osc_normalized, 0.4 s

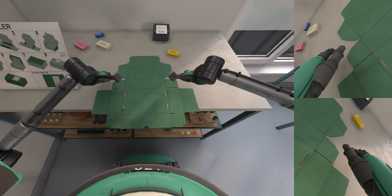R 452 -195 835, -11 -13 -98, 99 -1 -11, 28, tips 55 104 74, 27 141 101, 4 153 102, -17 144 98, -39 121 88. L 451 208 832, -11 15 -98, -99 -2 11, 31, tips 60 -102 75, 26 -143 98, 5 -153 103, -17 -141 101, -39 -118 91. Base. Head 0 50. Camera 135 0 1267, 53 0 -85, 0 -100 0

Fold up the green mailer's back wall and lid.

[0.176, -0.074, -0.053, 0.107, -0.100, 0.308, 0.41, 0.000, 0.000, 0.000, 0.000, 0.000, 0.000, 0.000, 0.000, 0.000, 0.000, 0.000, 0.000, 0.000, 0.000, 0.000, -0.152, -0.016, -0.022, -0.076, -0.007, -0.376, 0.38, -0.009, -0.003, -0.003, 0.000, -0.007, -0.005, 0.000, 0.000, 0.000, -0.002, -0.007, -0.006, -0.001, -0.013, -0.017, 0.000, 0.000, 0.000, 0.000, 0.000]
